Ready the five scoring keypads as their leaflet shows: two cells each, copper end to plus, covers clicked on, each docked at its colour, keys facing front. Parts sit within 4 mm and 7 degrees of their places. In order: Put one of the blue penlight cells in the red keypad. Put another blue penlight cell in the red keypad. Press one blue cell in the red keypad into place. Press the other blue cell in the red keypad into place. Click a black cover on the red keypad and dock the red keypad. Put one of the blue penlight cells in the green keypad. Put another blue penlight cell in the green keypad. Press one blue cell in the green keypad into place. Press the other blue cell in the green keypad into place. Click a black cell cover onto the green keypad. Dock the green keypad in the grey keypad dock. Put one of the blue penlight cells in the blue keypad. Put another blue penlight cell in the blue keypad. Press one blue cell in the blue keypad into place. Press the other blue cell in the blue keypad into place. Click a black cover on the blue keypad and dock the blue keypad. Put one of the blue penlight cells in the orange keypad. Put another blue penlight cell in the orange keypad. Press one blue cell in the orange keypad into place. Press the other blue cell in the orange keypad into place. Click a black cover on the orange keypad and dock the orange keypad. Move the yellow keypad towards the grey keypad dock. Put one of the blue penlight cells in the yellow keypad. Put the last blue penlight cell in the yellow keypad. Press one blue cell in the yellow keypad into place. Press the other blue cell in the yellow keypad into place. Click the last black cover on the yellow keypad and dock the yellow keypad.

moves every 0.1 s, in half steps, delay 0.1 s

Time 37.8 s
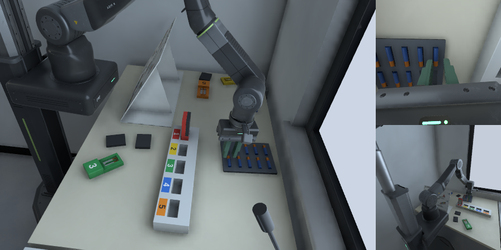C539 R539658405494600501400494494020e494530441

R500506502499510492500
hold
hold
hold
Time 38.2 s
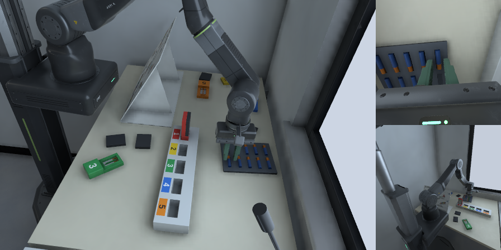C539 R540660405500600500400500503020e493529440

R498508500
R498516500
R498518500
R498514502
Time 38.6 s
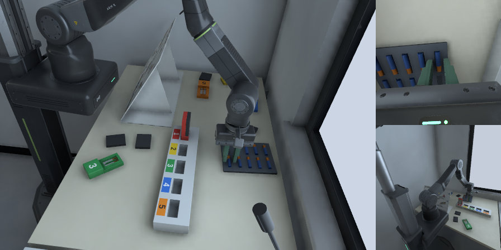C539 R540663405500600500400500503020e494531440

R498508502
hold
hold
R498498500500500500480
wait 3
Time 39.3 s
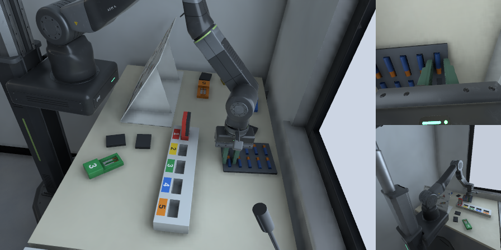C539 R540665405500600500400500503020e495532440

hold
hold
hold
R498488502
R496474502
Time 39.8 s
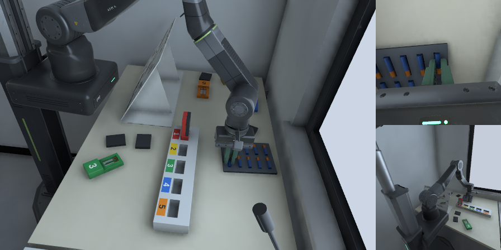C539 R540664405500600500400500503009e495532440

R484460502500504500500
R468454499500510500500
R440458498500518500500
R411468498500522500500
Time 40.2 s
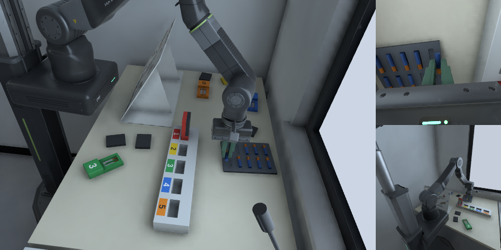C539 R535656405500600500400500508009e491526440

R391478498500526500500
R383484499500530502500
R381488499500532502500
R379488499500532500500
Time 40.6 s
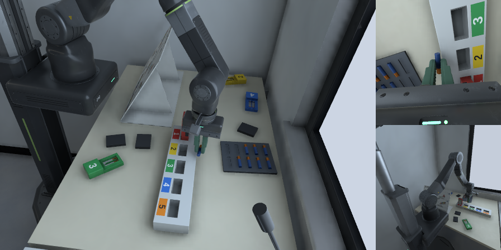C539 R512652404500600500404500528009e481514438

R379488497500532500500
R379488497500532502500
R379488499500532502500
R381488499498532500500
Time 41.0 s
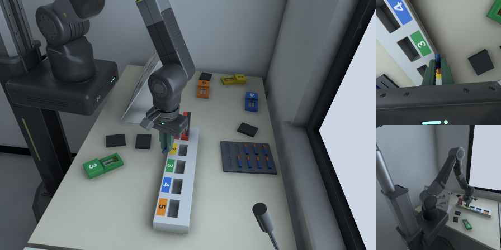C539 R487650404500600501413500550009e471506434

R379492499498532500500
R381496499500532502500
R387506499500530502500
R397516498500530502500
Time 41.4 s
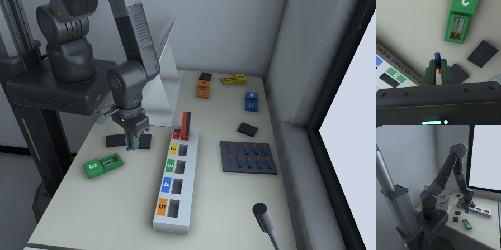C539 R461649403500600500428500569009e460501428

R422530499500526500500
R448540501500522500500
R472538501498516502500
R486528501498510502500
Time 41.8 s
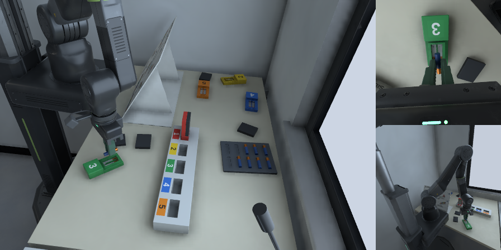C539 R446656403500600501441499581009e455505418

R496514502500504500500
R498504502
hold
hold
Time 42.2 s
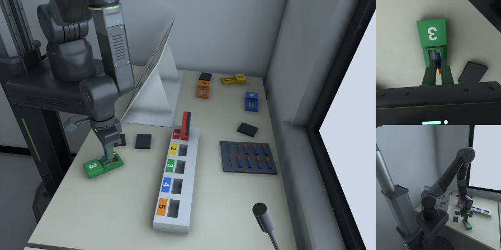C539 R446659403500600501444499583009e457509414

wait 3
R502500504
hold
R500498502
hold
hold
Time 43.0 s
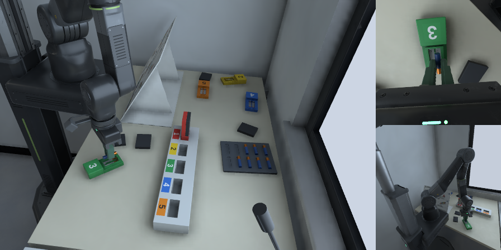C539 R446659403500600501444499583009e458509414

R496508502
R494516501
R496516500
R498512502
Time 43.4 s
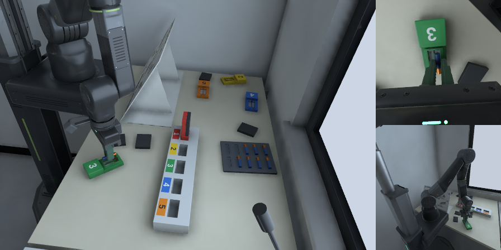C539 R445660403500600501444499583009e458510413

R500506502
R500504502
hold
hold
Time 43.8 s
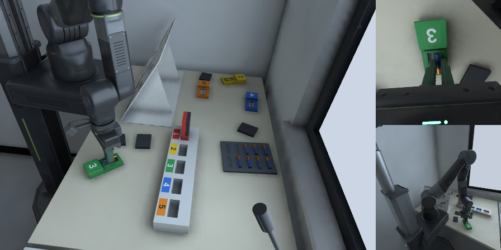C539 R445662403500600501444499583009e459512411

hold
R498498502498500500511
hold
hold
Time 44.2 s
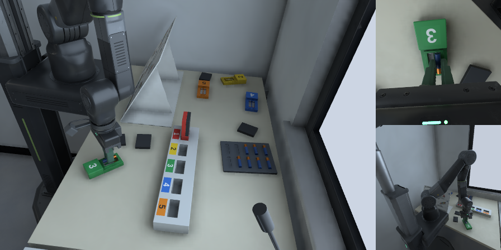C539 R445662403500600500444500583009e459513412

hold
R500494502
R498482502
R508468501500498500500
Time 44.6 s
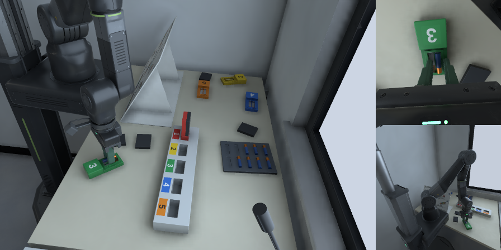C539 R445662403499600500444500583020e459512412

R524456502500492500500
R553456503500486500500
R583466504500482500500
R607480504500476500500
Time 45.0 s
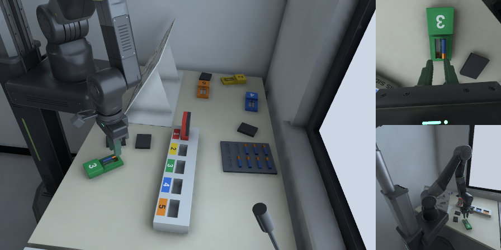C539 R453653403500600500438500578020e458505420

R621490505500472500500
R627494504502470498500
R629494504502468498500
R627492504500468498500
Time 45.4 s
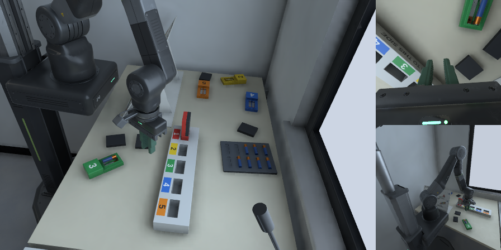C539 R479651403500600500423500564020e466504430

R627492506500468500500
R627492504500468500500
R629494504500468498500
R627494504500468498500
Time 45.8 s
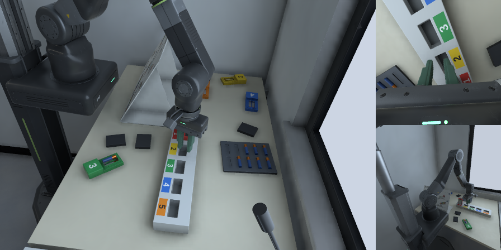C539 R507650404499600500410499544020e476509437

R627496504500468498500
R623502502500470498500
R617514503500470500500
R597528503500472500500
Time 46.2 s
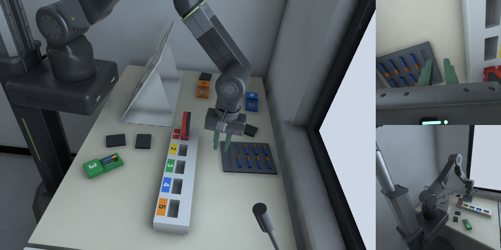C539 R534650405500600500402500522020e486518441

R568540502500476498500
R540542502500482498500
R518534502500486498500
R506522501500492498500
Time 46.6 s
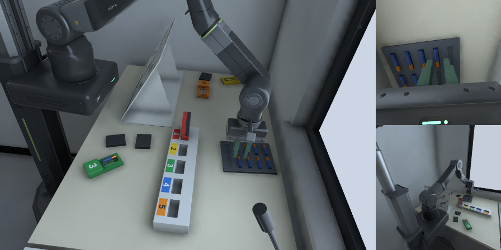C539 R548658405499600500400499505020e495531442

R500510500
hold
hold
hold
hold
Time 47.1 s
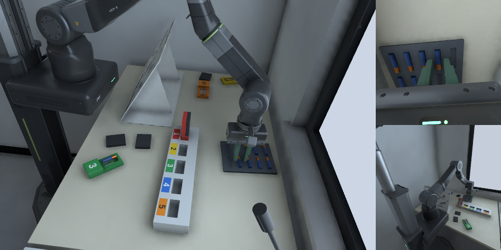C539 R548661405500600500400500503020e496534441

hold
R498496500
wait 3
R498508500
R500516502500498500500
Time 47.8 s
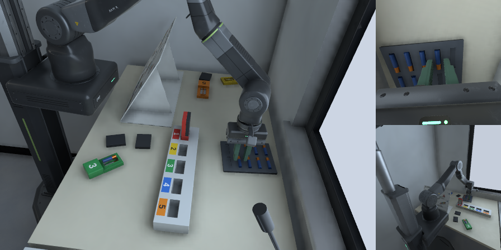C539 R548660405500600500400500503020e496534441

R500518502
R498514502
R498508500
R498502500
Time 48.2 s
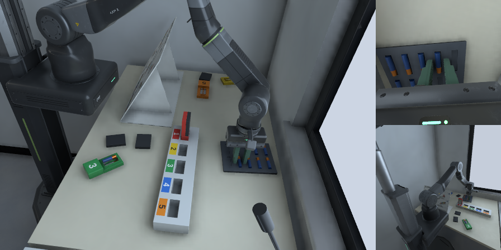C539 R548664405500600500400500502020e497536441

hold
hold
R498498502500500500480
hold
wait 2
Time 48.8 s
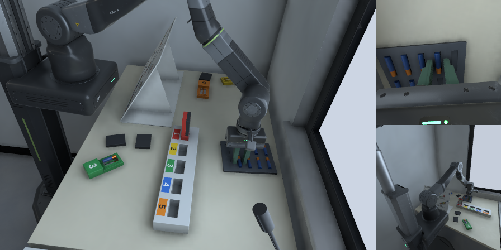C539 R548664405500600500400500502017e497536441

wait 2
R498496500
R498486500
R496474500500502500500
R484460500500506500500
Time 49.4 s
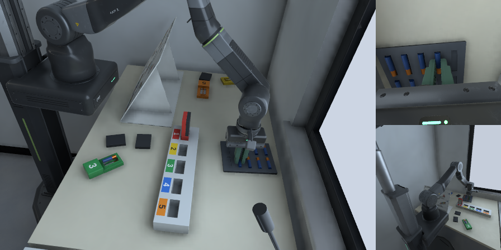C539 R548663405500600500400500502009e497536441

R466452497500510500500
R435456492500516500500
R407466491500522500500
R384476489500528500500
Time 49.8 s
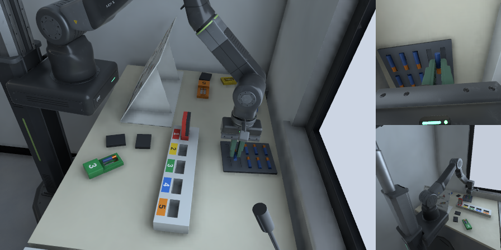C539 R541655404500600500400500510009e491526441

R374482488500530500500
R372486490500530502500
R373486494500532502500
R371488496500532502500
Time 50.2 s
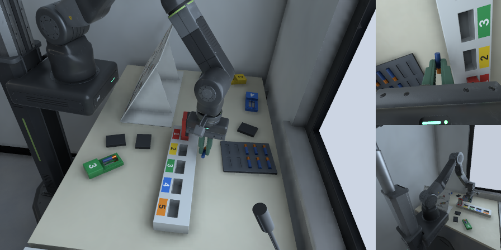C539 R515651401500600500405500531009e480514437

R369488496500532500500
R371490498500532500500
R371490500500532502500
R371492500500530502500
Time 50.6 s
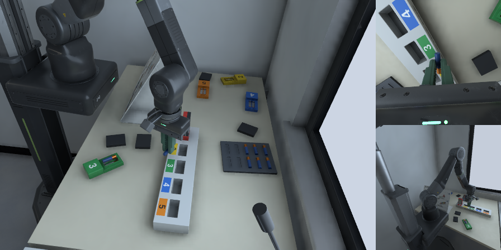C539 R488649400501600500415500553009e468505432

R373496500498530500500
R377506500498532500500
R390518500500530502500
R416532500500526502500
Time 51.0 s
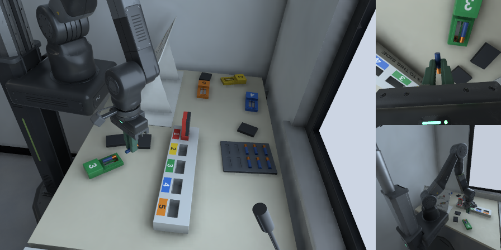C539 R461648400501600500429501571009e457501426

R442542501500522502500
R468540501500516500500
R486530501498510500500
R496516502
